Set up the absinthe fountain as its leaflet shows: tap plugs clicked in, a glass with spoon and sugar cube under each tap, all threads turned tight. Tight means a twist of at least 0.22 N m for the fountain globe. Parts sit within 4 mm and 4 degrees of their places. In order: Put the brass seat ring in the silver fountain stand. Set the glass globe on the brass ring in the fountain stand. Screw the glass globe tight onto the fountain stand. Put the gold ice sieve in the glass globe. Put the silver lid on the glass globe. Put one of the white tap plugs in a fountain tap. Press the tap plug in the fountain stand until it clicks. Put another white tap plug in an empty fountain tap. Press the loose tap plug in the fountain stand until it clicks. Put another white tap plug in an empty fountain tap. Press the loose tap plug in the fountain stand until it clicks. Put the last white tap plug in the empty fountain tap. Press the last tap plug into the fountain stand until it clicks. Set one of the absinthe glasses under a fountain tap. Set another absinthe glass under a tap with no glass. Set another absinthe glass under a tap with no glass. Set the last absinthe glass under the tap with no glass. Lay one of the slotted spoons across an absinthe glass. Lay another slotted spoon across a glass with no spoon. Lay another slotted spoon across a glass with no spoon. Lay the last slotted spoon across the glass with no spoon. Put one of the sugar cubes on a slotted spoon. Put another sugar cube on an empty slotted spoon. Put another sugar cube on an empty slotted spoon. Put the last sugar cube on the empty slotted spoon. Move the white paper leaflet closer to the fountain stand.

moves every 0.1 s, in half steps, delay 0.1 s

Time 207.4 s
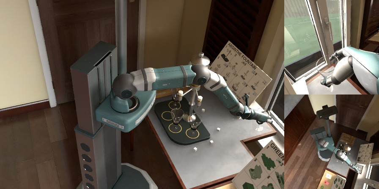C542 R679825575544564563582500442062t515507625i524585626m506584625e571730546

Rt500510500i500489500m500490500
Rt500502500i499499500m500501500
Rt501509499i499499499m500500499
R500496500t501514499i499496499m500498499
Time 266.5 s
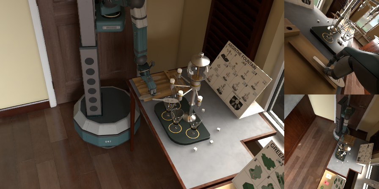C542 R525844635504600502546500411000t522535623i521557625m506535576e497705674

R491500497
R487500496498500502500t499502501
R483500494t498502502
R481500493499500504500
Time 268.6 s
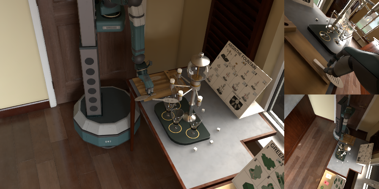C542 R520840633500600500548500412000t521536625i521557626m506535576e493702674

R487480494500504500500
R472498488502508500500
R463508485502512498500
R463512485500512498500
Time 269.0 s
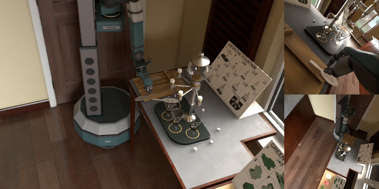C542 R517836632501600501545500411000t521536625i521557626m506535576e491698675

R476508489
hold
hold
R498500500
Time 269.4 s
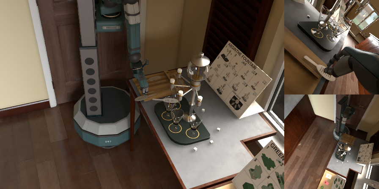C542 R512837630501600500540500408000t521536625i521557626m506535576e488699673

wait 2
Rt498487498i497517495m500509499
Rt497484491i495521482
Rt495482482
Ri498507488
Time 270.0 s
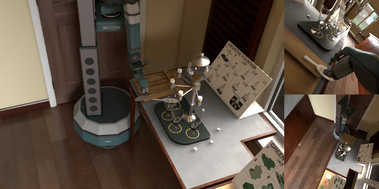C542 R512837630501600500540500408012t520528623i519568619m506542574e488699673

Rt497495489i499502497
hold
hold
hold
R500506500
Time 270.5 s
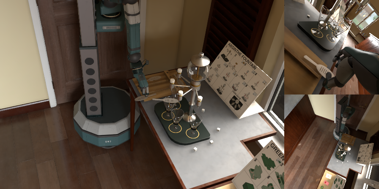C542 R512837630501600500540500408027t516518606i516576608m506544575e488699673

R500516500
R500526500
R500532500
R500532500
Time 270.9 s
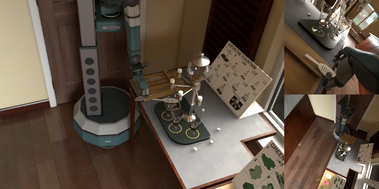C542 R512842630501600500540500408027t516518606i516576608m506544575e489702671

R500528500
R500522500
R500516500
R500510500
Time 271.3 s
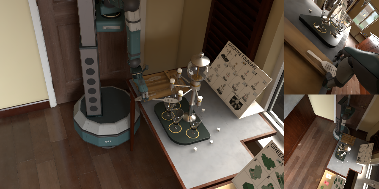C542 R512847630501600500540500408027t516518606i516576608m506544575e490708669

R500508502
R500506502
hold
hold
Rt501504500i501495500
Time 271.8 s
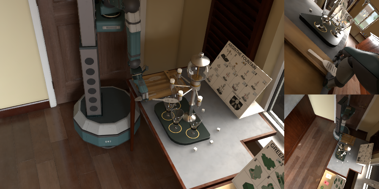C542 R512849630502600500540500408027t516518606i516576607m506544575e490709669

hold
Rt501504500
Rt501503500i500495500
hold
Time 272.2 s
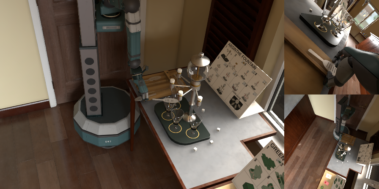C542 R512849630502600500540500408021t516521606i517571607m506544575e490709669

Rt500499500i500496500
Rt500496500i500496500
Rt501501500i500499500m500500499
Rt501506499i501496499m500500497
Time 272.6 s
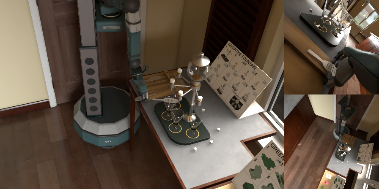C542 R512849630501600500540500408020t516521606i517567607m506544575e490709669

Rt501511498i501493497
Ri501491496m500500497
Rt501510497i501490496m500500497
Ri502490496m500500497
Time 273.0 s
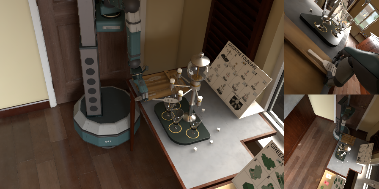C542 R512849630501600500540500408018t516523607i517568608m506544571e490709669

Rm500500497
Rm500500497
R500502498
Rm500500497
hold
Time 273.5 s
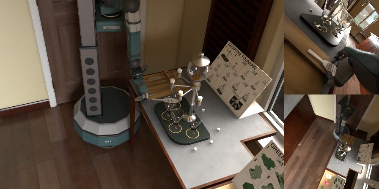C542 R512849630501600501540500408018t516523607i518568608m506544567e490709669

Rm500500497
hold
R500500498
R500496498m500501499
R500494500t501508497i501491497
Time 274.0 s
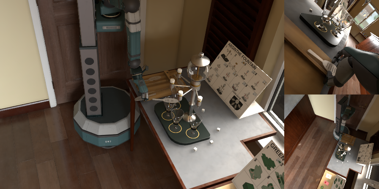C542 R512849630501600501540500408018t516523607i518568608m506544563e490709669

R500488500t501505498i501494498
R500482500t501504498
R502478502
R509474503500498500500t500504498
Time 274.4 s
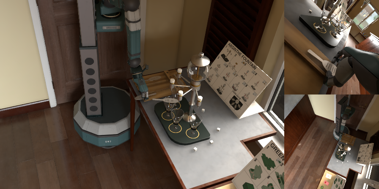C542 R512846630501600500540500408019t517523607i518568608m506545563e490707669

R515472506500496500500
R519470507500496500500
R517474506502496500500
R513478504
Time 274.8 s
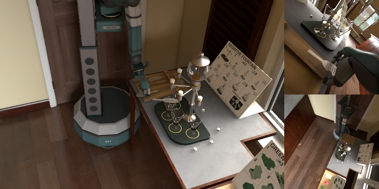C542 R515840631501600500542500409018t517523607i518568608m506545563e490702672

R509484503500498500500
R504490501
hold
R500498500
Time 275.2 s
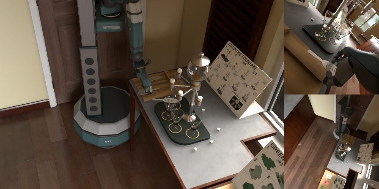C542 R517837632501600501544500410018t517523607i518568608m506545563e491698674

hold
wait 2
R501498504
R501498508
R500500512502502498500
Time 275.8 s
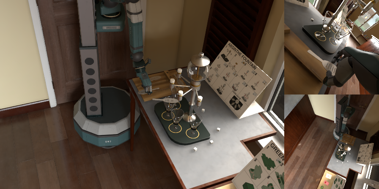C542 R517836632501600501544500410018t517523607i518568608m506545563e491698674

R500504516501504496500
R501510520501504496500
R499516522
R499520520502502498500
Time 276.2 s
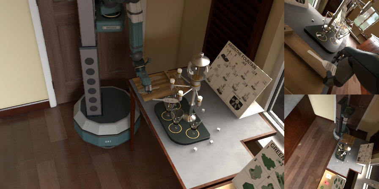C542 R517837635504600502542500409018t517523607i518568608m506545563e491698675

R501522518501504496500
R500520514
R500520510t498504498
R501518506
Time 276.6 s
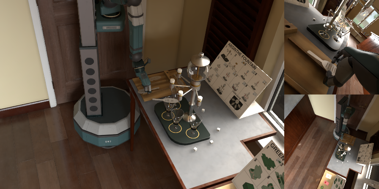C542 R517842639506600503540500408018t517523607i518568608m506545563e493702673

R500514502
R500510500
R500508500
R500506500
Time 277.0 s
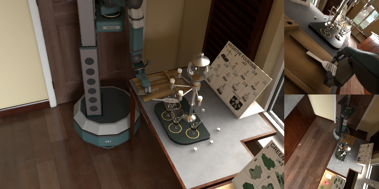C542 R517845640506600503540500408018t516523607i518568608m506545563e494705672

R500504500
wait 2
R500502500t500502499i500497499
Rt500499500i500499500
Rt500498500i500502500
Rt500495501i500505500
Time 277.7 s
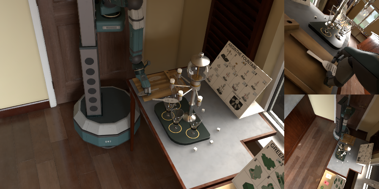C542 R517846640506600502540500408019t516523607i518568608m506545563e494706672

Rt500495500i499508500m500499503
Rm500499507
Ri499503499m500498507
Rm500500506
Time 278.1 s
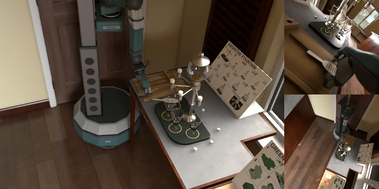C542 R517846640506600503540500408027t515518607i517575608m506544566e494706672

Rt500500499m500500505
hold
hold
Rm500500501
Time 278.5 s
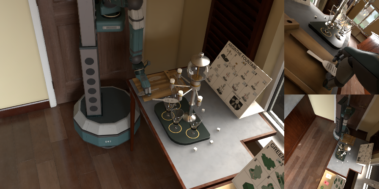C542 R517846640506600503540500408027t516518606i517576607m506543573e494706672

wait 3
R500500500500496502500
R498500500499492506500
R498502500497492507500
R498504502
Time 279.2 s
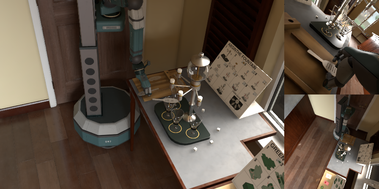C542 R517846640504600502543500410027t516518606i517576607m506543574e494706672

R500504502498498502500
R500502500
R500500500500500500500
R500500500
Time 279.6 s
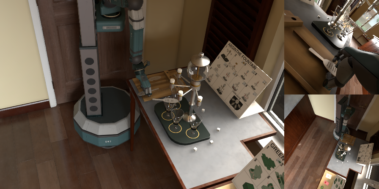C542 R516847640502600501545500411027t516518606i517576607m506543574e494707672

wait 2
Rt501506500i500494500
Rt502512500i501488500
Ri501488500
Rt501506500i501492500
Rt499496499i500499498
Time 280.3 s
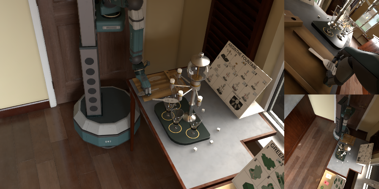C542 R516847640502600501545500411017t517524607i517569608m506543574e494707672

Rt499498499i500498498m500500497
hold
R500498500t501504499i501497499m500500497
R500494500m500500497
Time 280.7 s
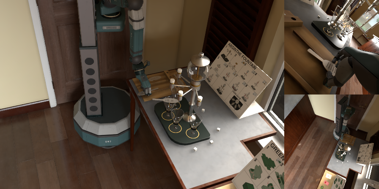C542 R516847640502600501545500411019t516521606i517568607m506543572e494707672

R500486500m500500497
R500480502i500496499m500500497
R500472502m500500497
R503468504m500500497
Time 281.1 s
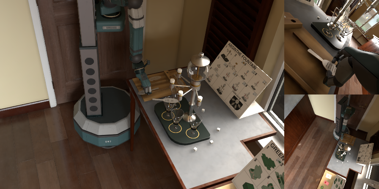C542 R516844640502600501545500411017t517524607i518568607m506543568e494704673

R503466508500498500500
R503466508
R503472506t499502499m500501499
R502480502
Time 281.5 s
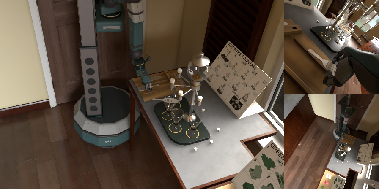C542 R517837641502600501546500411017t517524607i517568608m506543565e493697676

hold
hold
hold
R502500500495488507500
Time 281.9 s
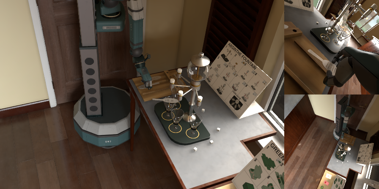C542 R517835642502600501546500411017t517524607i517568608m506544565e492695677

R502500500490476514500
R504502501486472516500
R504502501486472514500
R502502502486472514500
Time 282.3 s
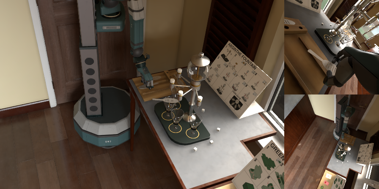C542 R517835641495600494558499419017t517524607i517568608m506544565e493695677

R502502502486474514500
R504504501488476514500
R504508499488478514500
R502508502488478512500
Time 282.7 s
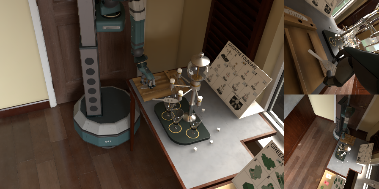C542 R517835641486597482573498432017t517524607i517568608m506544565e495696678

R502508502490480512500
R502514502491484509500
R502522500493488507500
R500526500497494505500
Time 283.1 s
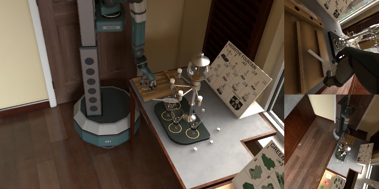C542 R518838641482594472583499444017t517524607i517568608m506544565e496699677

R500524500
R500522500
R500518500
R500512500
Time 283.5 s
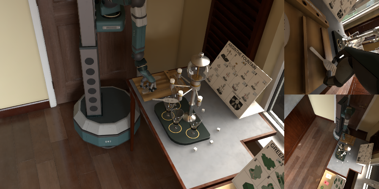C542 R518843641481593470584500446017t517524607i517568608m506544565e498704675

R500506500
R500500500
R500490500
R498476500
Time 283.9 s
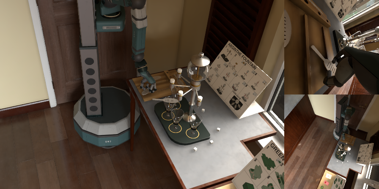C542 R518844641481594470584500446017t517524607i517568608m506544565e498706675

R498466500
R498460500
R500460498
R500474498
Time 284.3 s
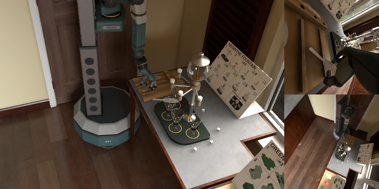C542 R518838641481593470584500446017t517524607i517568608m506544565e497700677

R500490500
hold
hold
R490488485498502500500
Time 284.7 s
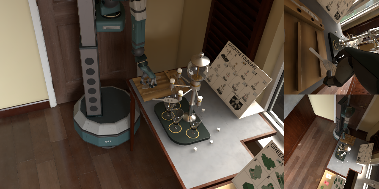C542 R518834641481593470584500446017t517524607i517568608m506544565e496696678

R477476467498506502500
R461464445496510503500
R450456427494512503500
R440458412494514503500
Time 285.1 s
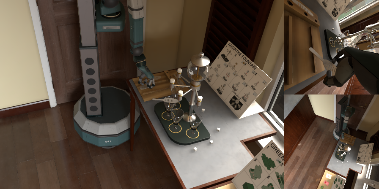C542 R513830634479593469582500443017t517524607i517568608m506544565e491693678

R431466403495516505500
R428476400495516505500
R431484405495514505500
R444488424495510505500
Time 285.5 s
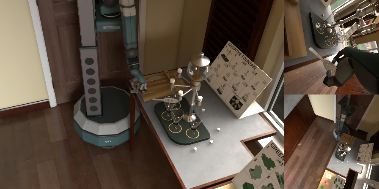C542 R500822613473591469575500434017t517524607i517568608m506544565e480690675

R459490445496506503500
R477494471496504503500
R491498491
hold
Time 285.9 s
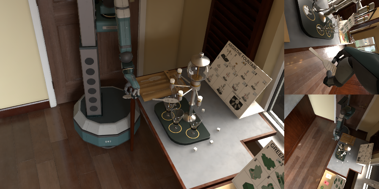C542 R491820601469589468571500430017t517524607i517568608m506544565e475692672

hold
hold
B500500501
B500500507
B500500519
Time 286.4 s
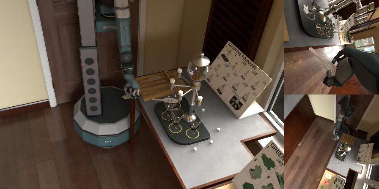C542 R491820601469589467571499430017t517524607i517568608m506544565e475692672

R502500500500500500500 B500500533
R502500502 B500500545
B500500555
B500500564
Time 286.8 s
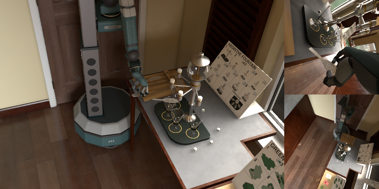C542 R506820607473589464579499438017t517524607i517568608m506544565e481692675

B500500570
B500500574
R502500502 B500500574
B500500572
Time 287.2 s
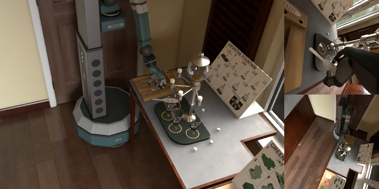C542 R533820624481589459590499457017t517524607i517568608m506544565e493692685

B500500567
R500498500 B500500560
B500500550
R500500500 B500500540
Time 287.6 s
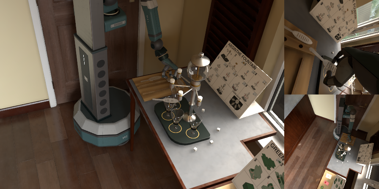C542 R554820645489589456597499475017t517524607i517568608m506544565e504692697

R500500498 B500500528
B500500514
R498500498 B498500505
B493500505
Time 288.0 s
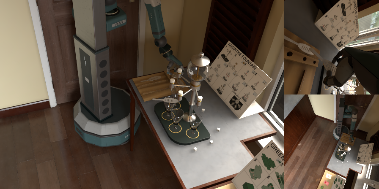C542 R561820653493589455598499482017t517524607i517568608m506544565e507692702

B487500510
B480500517
B473499523
R500498502 B467499528
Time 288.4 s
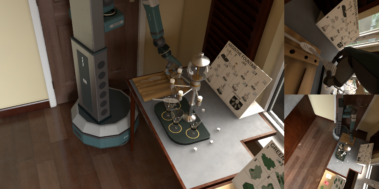C542 R559820653494589455599499486017t517524607i517568608m506544565e504692701

B461499531
B455499536
R500500500 B450498542
B446498546
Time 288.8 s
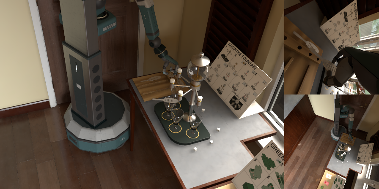C542 R554820653499589455600499496017t517524607i517568608m506544565e495692696

B441497549
B437497552
R500500500t500502498i501496500 B435497554
B432496556
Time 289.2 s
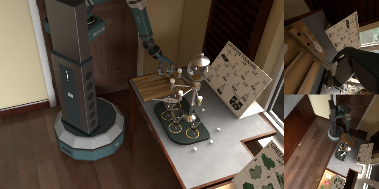C542 R547820653506589455599499512017t517524607i517568608m506544565e483692687

B430496558
B429496557
B428496559
B428496560
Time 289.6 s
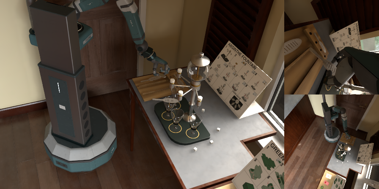C542 R539820652514589457596499529017t517524606i518568609m506544565e471692673

B429496558
B430496557
B432496556
B435496554
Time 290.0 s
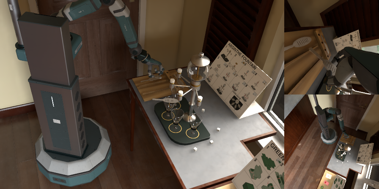C542 R532820649521589460589499546017t517524606i518568609m506544565e460692657

B438497550
B441497547
B446497545
B451497541
